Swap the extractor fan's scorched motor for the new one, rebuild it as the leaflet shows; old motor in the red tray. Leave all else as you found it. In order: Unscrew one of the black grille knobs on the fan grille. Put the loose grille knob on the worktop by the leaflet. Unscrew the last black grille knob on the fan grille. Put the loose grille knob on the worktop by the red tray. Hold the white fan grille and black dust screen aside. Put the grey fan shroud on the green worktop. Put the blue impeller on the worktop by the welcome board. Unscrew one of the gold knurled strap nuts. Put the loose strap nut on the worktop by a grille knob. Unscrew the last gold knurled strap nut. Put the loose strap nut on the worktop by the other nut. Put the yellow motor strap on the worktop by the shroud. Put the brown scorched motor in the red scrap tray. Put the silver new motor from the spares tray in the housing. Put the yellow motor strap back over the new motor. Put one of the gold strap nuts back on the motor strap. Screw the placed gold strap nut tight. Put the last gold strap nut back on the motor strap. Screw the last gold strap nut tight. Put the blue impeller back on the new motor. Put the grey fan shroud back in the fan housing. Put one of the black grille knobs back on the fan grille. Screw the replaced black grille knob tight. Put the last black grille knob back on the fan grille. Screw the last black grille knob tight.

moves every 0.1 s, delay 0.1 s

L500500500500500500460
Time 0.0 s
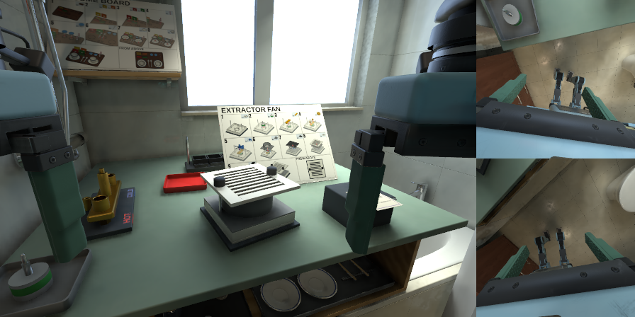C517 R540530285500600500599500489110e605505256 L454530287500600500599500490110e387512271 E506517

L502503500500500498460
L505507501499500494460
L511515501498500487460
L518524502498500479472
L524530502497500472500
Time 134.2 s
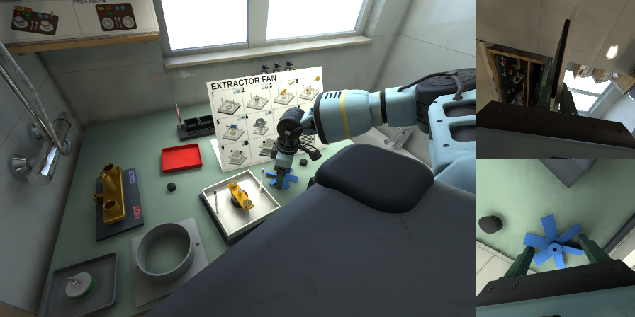C543 R537638374500600500467500406087e595548337 L397634207486500599500400500016e387559138 E461543

R500489501500501500500
R500475500500507500500
R500463500500516500500
R499453499500527500500
R497450496499535500460e508489494
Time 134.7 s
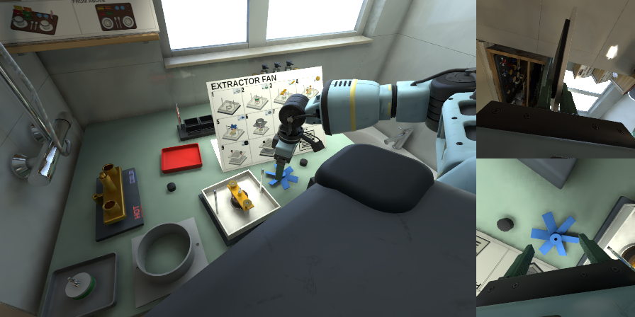C543 R537626374500600500452500412088e599546335 L397634207486500599500400500016e387559138 E461543

R491453489499542500460
R483459481500546499460
R476473471500545499462
R471485465500542500500
R469494461499539500500
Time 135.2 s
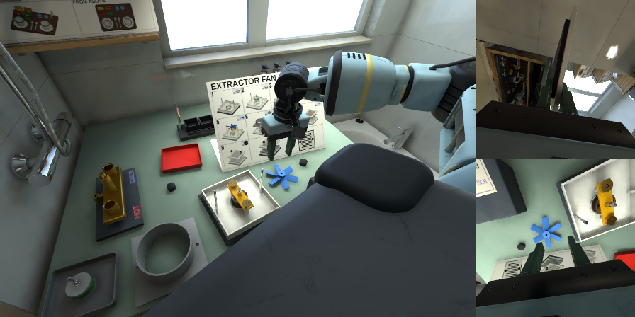C543 R529605364500600501404500472040e600542334 L397634207486501599500400501016e387559138 E461543

R467498460499538500500e480489512
R466501459499538500500
R466501460500537500500
R471510465499538500500
R479519473499537500500
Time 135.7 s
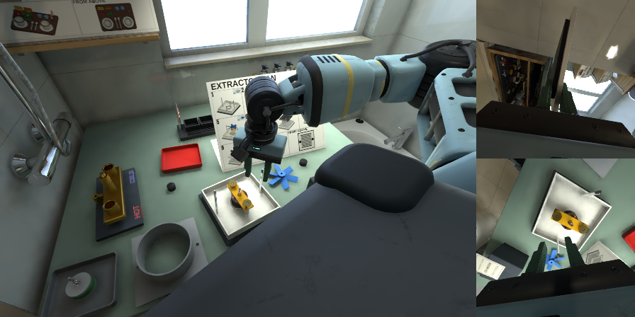C543 R511605342500600501409500541036e589537341 L397634207486501599500400501016e387559138 E461543

R488522484499528500500
R495517494500517500500e491502504
R499510499500509501500e497500501
R500503500500504501500
R501501500
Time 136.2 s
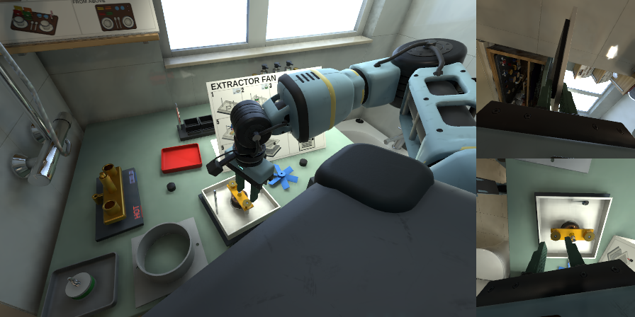C543 R506613336500600500430500572036e580538344 L397634207486501599500400501016e387559138 E461543

R500500501
hold
hold
hold
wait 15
R500506500500498500500
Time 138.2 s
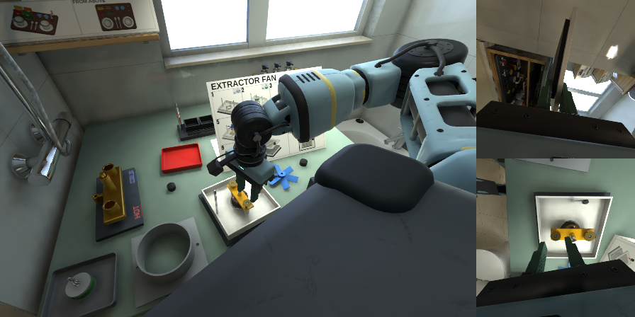C543 R507613337500600500430500572036e581538344 L397634207486501599500400501016e387559138 E461543

R501513500500497500500
R501520500
R500523500
R500520499
R500513500
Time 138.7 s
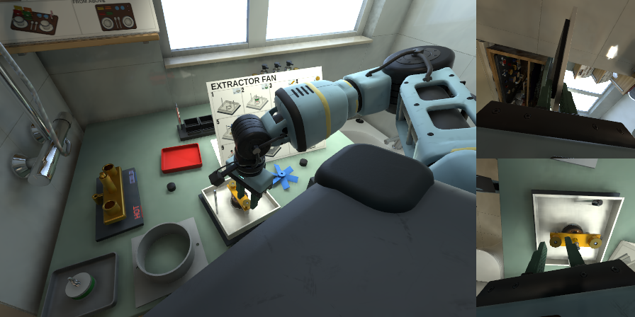C543 R507622337500600500429500570036e579541345 L397634207486501599500400501016e387559138 E461543

R500506500
hold
R501501500
R500501500500500500464
R500500500
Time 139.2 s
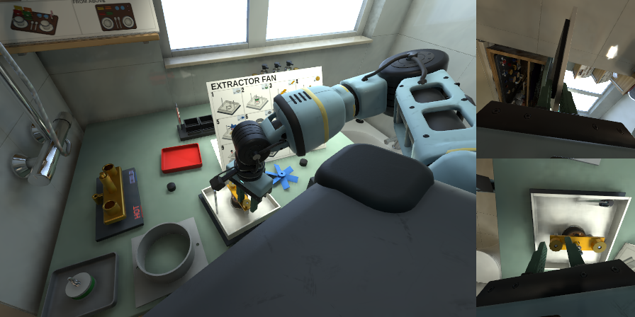C543 R507625337500600500429500570036e579543345 L397634207486501599500400500016e387559138 E461543

hold
hold
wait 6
R501499500500478500500e499496500
R501499500500455500500
R500499500500446500500
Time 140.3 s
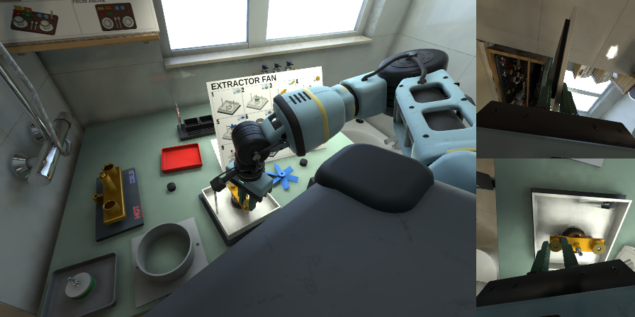C543 R507625337500600500421500561023e578542345 L397634207486501599500400501016e387559138 E461543

R500499500500445500500e499497500
R500500500500445500500
R500500500500446500500
R500500500500446500500e499496501
R500500500500446500500
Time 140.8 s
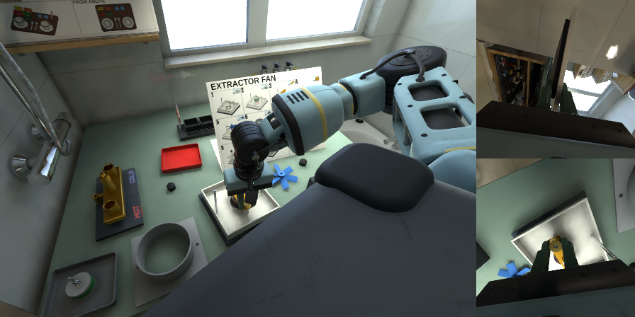C543 R506625337500600500406500465023e577542346 L396634207486501599500400501016e387559138 E461543

R500500500500446501500
R500500500500446501500e500496500
R500500500500446500500e500500500
R500500500500446500500
R500500500500446500500
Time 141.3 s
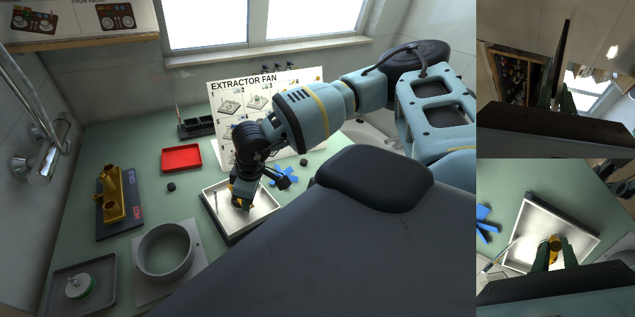C543 R507625336500600500479500402023e577540345 L397634207486501599500400501016e387559138 E461543

R500500500500446500500
R500500500500445500500
R500500499499446500500
R500500499499446500500e499497500
R500500499500445500500
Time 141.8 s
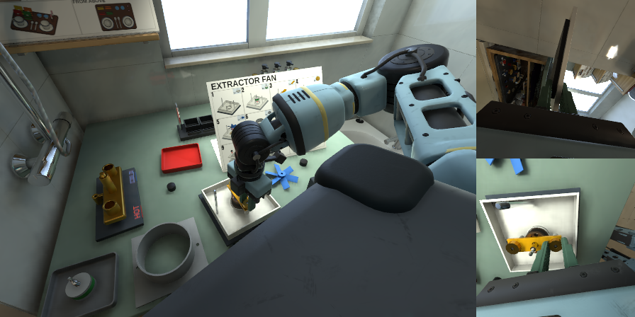C543 R507625337500600500571500430023e578541345 L397634207486501599500400501016e387559138 E461543

R500500499500446500500
R500500499499446500500
R500500499499446500500
R500500499500446500500
R500500499500445500500
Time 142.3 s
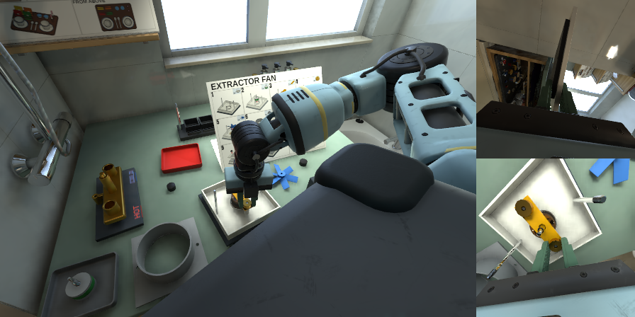C543 R506625337500600500597500523023e577541345 L397634207486501599500400501016e387559138 E461543

R500500499500445500500
R500500499499447500500
R501500499499450500500
R501500499500468500500
R501500499500488500500
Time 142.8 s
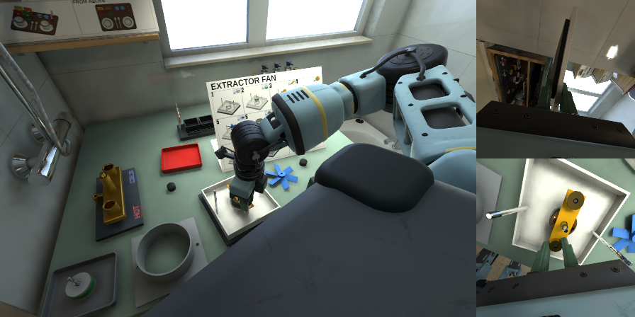C543 R506625337500600500535500594023e577541345 L397634207486501599500400501016e387559138 E461543

hold
hold
hold
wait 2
R501500500500500500513
hold
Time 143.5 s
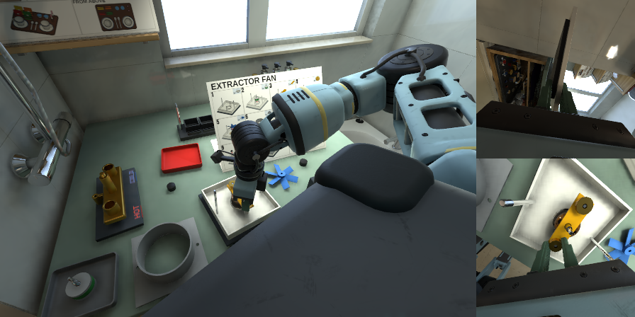C543 R506625337500600500524500597024e578541345 L397634207486501599500400501016e387559138 E461543

R500500500
hold
R500500500500503500500
R500500500500521500500e500498500
R500500500500541500500
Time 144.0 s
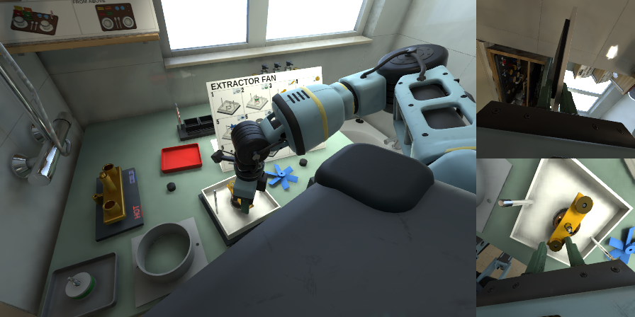C543 R507625337500600500530500596036e578541345 L397634207486501599500400501016e387559138 E461543

R500500500500551500500
R500501500500554500500e501502500
R500500500500554500500
R500499500500554500500
R500500500500555500500e501502500
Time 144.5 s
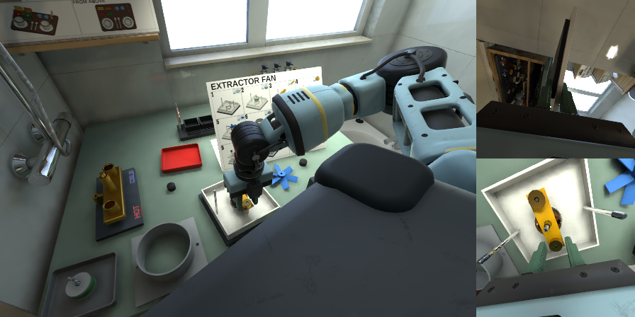C543 R506625337500600500595500531036e578542345 L396634207486501599500400501016e387559138 E461543

R500500500500554500500
R500500500500554500500
R501500500500554500500e501501500
R501500500500554500500
R500500500500554500500
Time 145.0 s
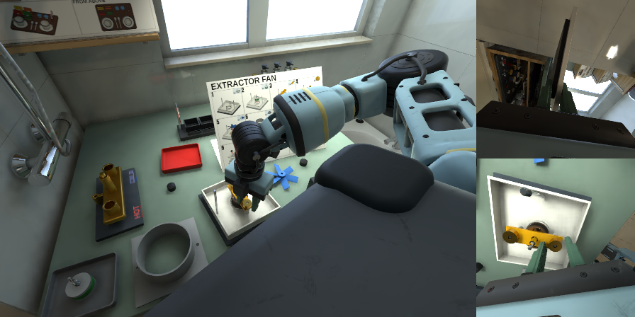C543 R507625336500600500577500436036e579543345 L397634207486501599500400501016e387559138 E461543

R500500500500555500500
R500500500500554500500e500500500
R500500500500554500500
R499500500500554500500
R500500500500554500500
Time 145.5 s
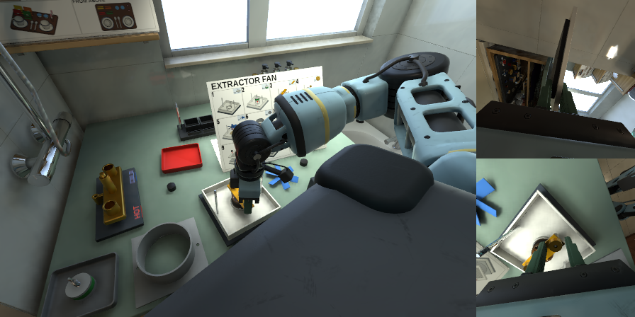C543 R507624336500600500487500401036e579544345 L397634207486501599500400501016e388559138 E461543

R500500500500554500500e500500500
R500500500500553500500
R500500500500554499500
R500500500500554499500
R500500500500554500500e500501499
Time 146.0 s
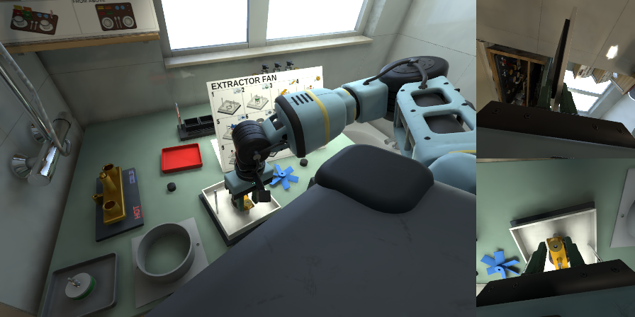C543 R507624336500600500409500458036e580545345 L397634207486501599500400501016e388559138 E461543

R500500500500554500500
R500500500500554500500
R501502500500554500500e500502500
R500500500500552500500
R500499500500534500500
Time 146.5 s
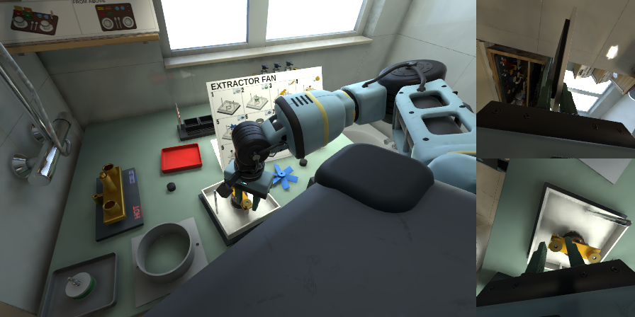C543 R507625337500600500416500554036e580547345 L397634207486501599500400501016e387559138 E461543

R500499500500513500500
hold
R500501500500500500464
hold
hold
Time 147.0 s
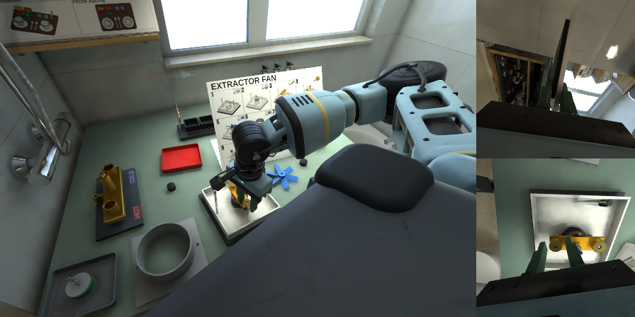C543 R507625337499600500429499570028e580547345 L397634207486501599500400501016e387559138 E461543

hold
R500500500500497500500
R500500500500479500500
R500500500500459500500
R500500500500449500500e498496501
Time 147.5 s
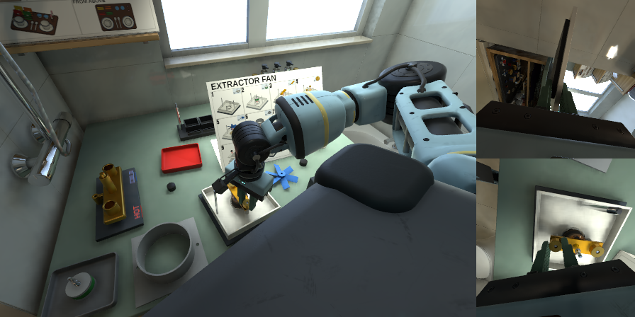C543 R507625337499600500416499554023e580547345 L397634207486501599500400501016e387559138 E461543

R500500500500446500500
R500500500500446500500
R500500500500445500500e499497500
R500500500500446500500
R500500500500446500500
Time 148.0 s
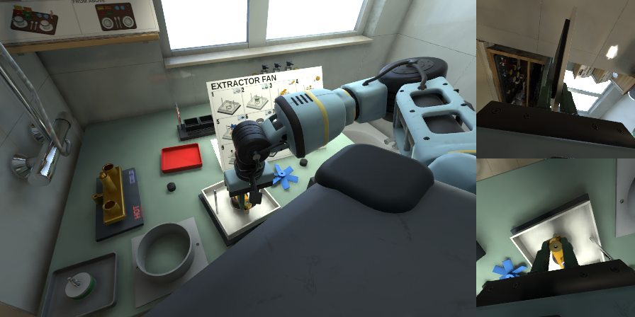C543 R507625337500600500409500458023e580546345 L397634207486500599500400500016e387559138 E461543

R500500500500446500500e499497501
R500500500500446500500
R500500500500446500500
R500500500500446500500e499496500
R500500500500445501500
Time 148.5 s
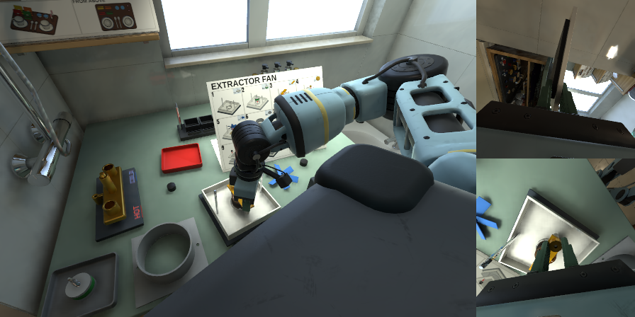C543 R507625336500600500487500401023e579545345 L397634207486501599500400501016e387559138 E461543

R500500500500446501500
R500500500500446500500e499497501
R500500499500446500500
R500500499500446500500
R500500499500446500500e499497500
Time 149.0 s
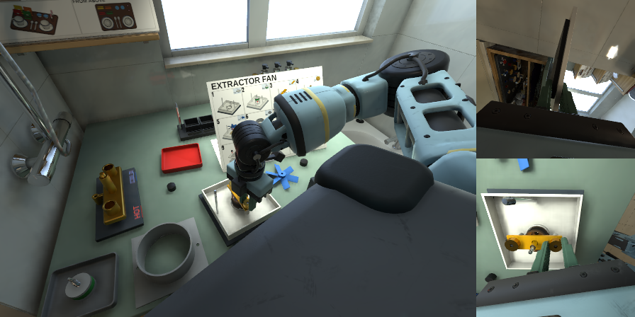C543 R507624336500600500577500436023e579543345 L397634207486501599500400501016e387559138 E461543

R500500499500446500500
R500500499500446500500
R500500499499446500500e499497500
R500500499499446500500
R500500499500446500500
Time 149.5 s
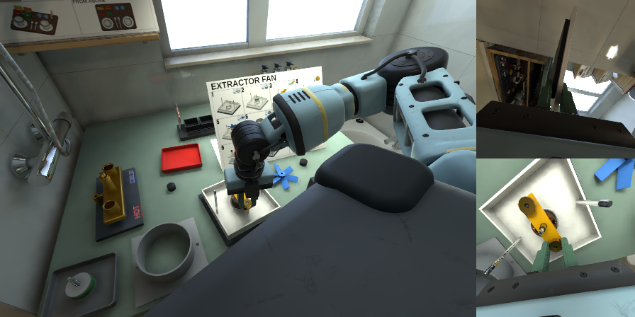C543 R506625337500600500595500530023e578542345 L397634207486500599500400500016e387559138 E461543

R500500499500445500500e499497501
R500500499500446500500
R500500499500449500500
R501501499500466500500
R501501499500486500500
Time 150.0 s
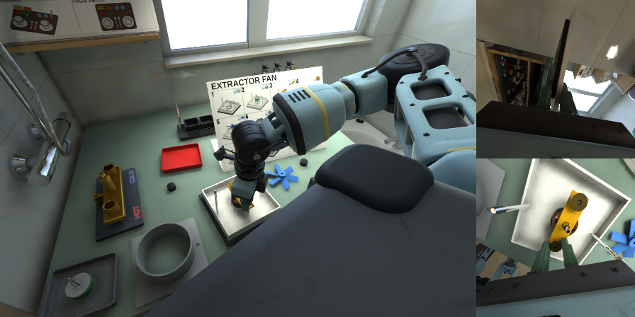C543 R507624336500600500530500595023e578541345 L397634207486501599500400501016e387559138 E461543

hold
hold
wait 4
R501501500499501500513
hold
R500500500
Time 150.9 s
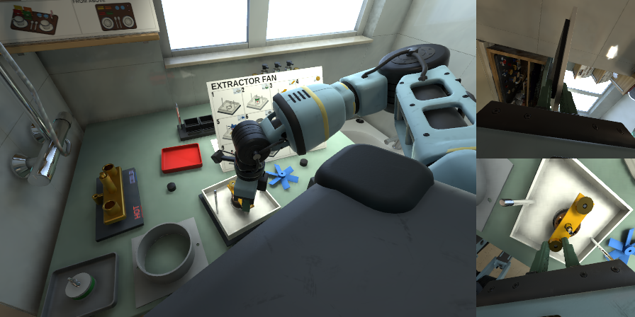C543 R507625336500600500525500597033e578541345 L397634207486501599500400501016e388559138 E461543

hold
hold
R500500500501514500500e499497500
R500500500501535500500
R500500500500550500500
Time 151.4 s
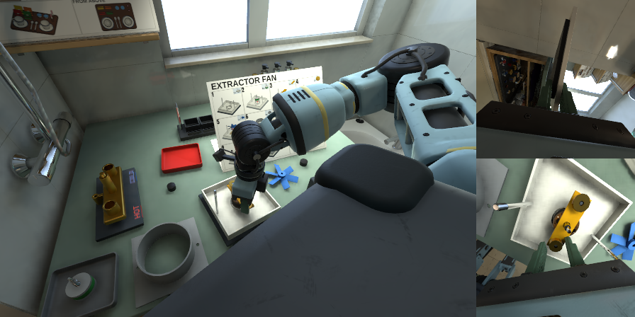C543 R507625336500600500539500592036e578541345 L397634207486500599500400500016e387559138 E461543

R501501500499554500500e501502500
R501500500500554500500
R500500500500554500500
R500500500500554500500
R500500500500555500500e500500500
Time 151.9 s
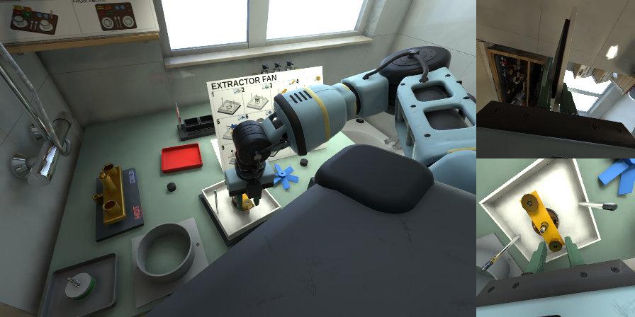C543 R507624336500600500598500518036e579542345 L397634207486501599500400500016e388559138 E461543

R500500500500555500500
R500500500500554500500
R500500500500554500500
R500500500500554500500e500501500
R500500500500554500500
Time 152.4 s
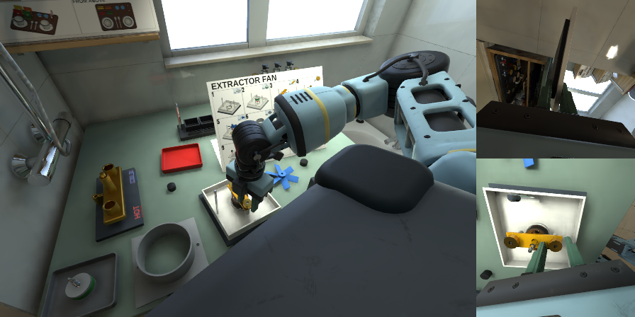C543 R507624336500600500567500426036e579543345 L397634207486501599500400501016e388559138 E461543

R500500500500553500500
R500500500500554500500e501502499
R500500500500554500500
R500500500500554500500
R501501500500554500500e500503500
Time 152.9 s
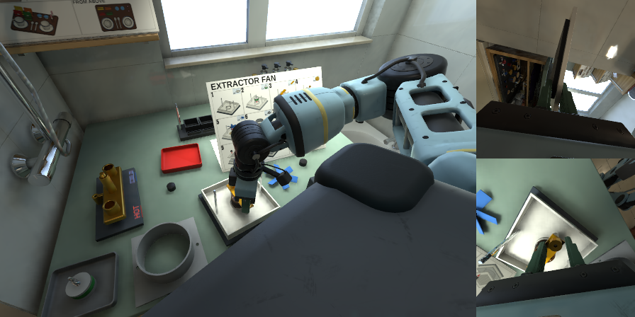C543 R506625337500600500473500404036e579545345 L396634207486500599500400500016e387559138 E461543

R500500500500554500500
R500500500500554500500e499500500
R500500500500554500500
R499499500500555500500
R500501500499555499500
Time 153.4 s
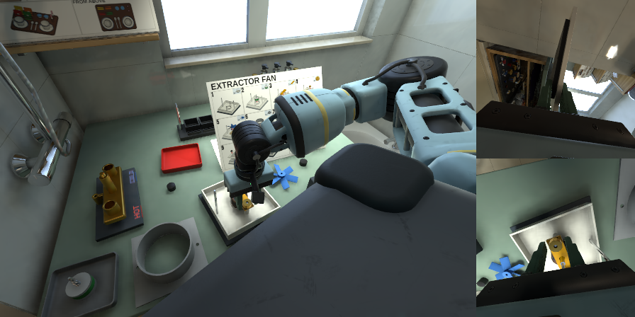C543 R507625337500600500404500470036e580546345 L397634207486500599500400500016e387559138 E461543

R500500500500554500500e500501500
R500500500500554500500
R500500500500554500500
R501500500500540500500
R501500500500519500500
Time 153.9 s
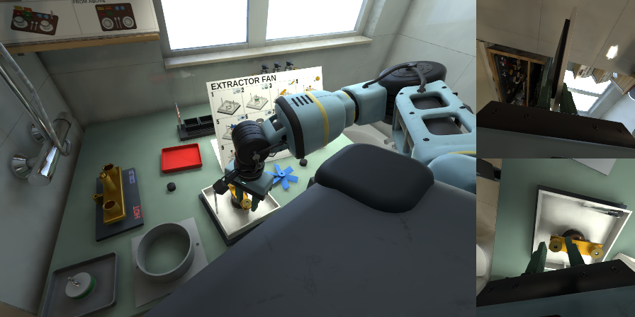C543 R507625337499600500423500563036e580547345 L397634207486501599500400501016e387559138 E461543

hold
R500500500500500499464
hold
hold
hold
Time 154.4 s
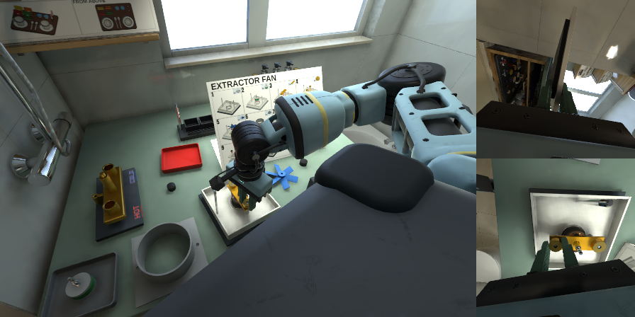C543 R507625337500600500429500570023e580548345 L397634207486501599500400501016e387559138 E461543

hold
R500500499500486500500e499495501
R500500499500464500500
R500500499499450500500
R500500499499446500500
R500500499500446501500e500497500
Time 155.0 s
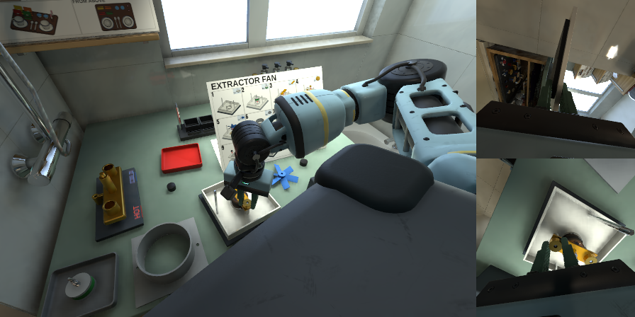C543 R507625337500600500403500523023e580547345 L397634207486501599500400501016e387559138 E461543

R500500499500446501500
R500500499500445500500
R500500499500445500500e499497500
R500500499500446500500
R500500499500446500500
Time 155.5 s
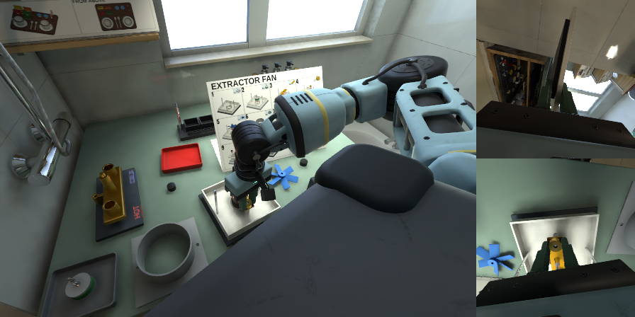C543 R507625337500600500428500430023e579545345 L397634207486500599500400500016e387559138 E461543

R500500499499445500500e499497501
R501500499499446500500
R501501500500446500500
R500501500500445500500e499497500
R500501500500446500500
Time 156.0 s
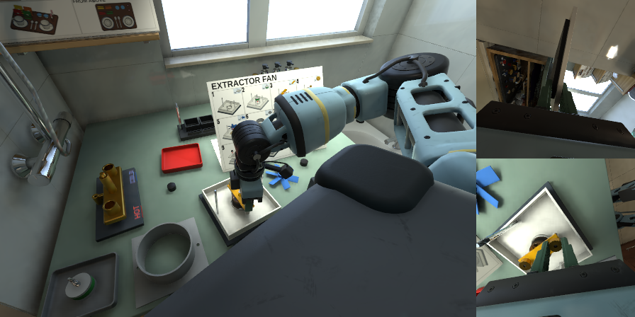C543 R507624336500600500521500402023e579544345 L397634207486501599500400500016e388559138 E461543

R500501500500446500500
R500501500500446500500e500497500
R500501500499446500500
R500501500499446500500
R500501500500446500500e499497501
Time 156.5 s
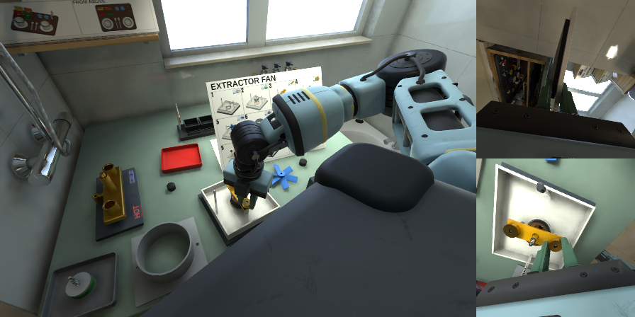C543 R506625337500600500594500466023e578543345 L396634207486501599500400500016e387559138 E461543

R500501500500446500500
R500501500500446500500
R500501500500446500500e499497500
R500501500500446500500
R500501500500446500500
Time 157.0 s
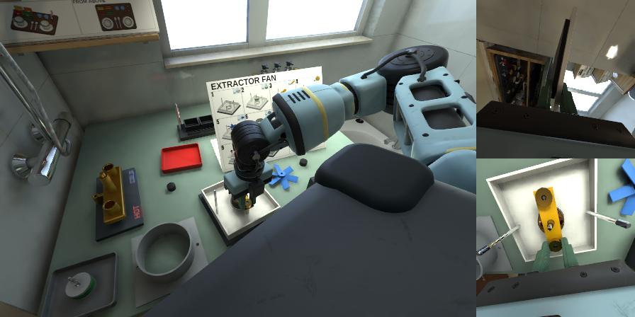C543 R507625337500600500580500561023e578542345 L396634207486500599500400500016e387559138 E461543

R500501500500446500500e499497501
R500501500499460500500
R500501500499481500500
hold
hold
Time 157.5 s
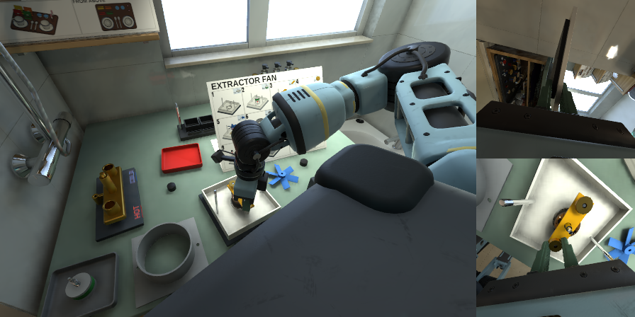C543 R507624337500600500524500597023e578540345 L397634207486501599500400501016e387559138 E461543

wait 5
R500501500500501500513
hold
hold
hold
R500499500500501501500
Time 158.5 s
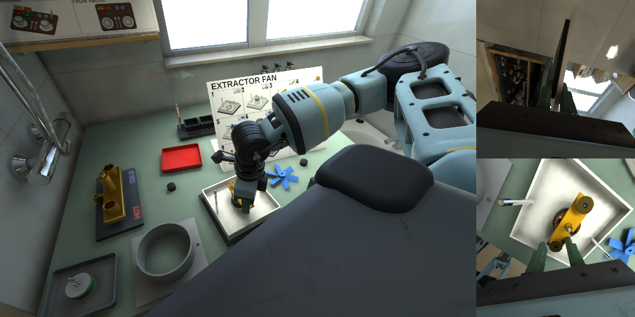C543 R507625336500600500525500597036e577540345 L397634207486501599500400501016e387559138 E461543

R500498500500508500500
R500498500500518500500
R500499500500533500500
R500499500500546500500e501500500
R500500500500551500500
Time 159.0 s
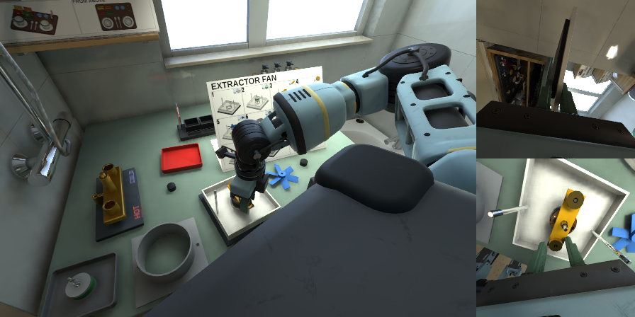C543 R507624336500600500550500586036e578541345 L397634207486501599500400500016e387559138 E461543

R500500500500552500500
R500500500500553500500e501501499
R500500500500553500500
R500500500500552500500
R501501500499552500500e500502500
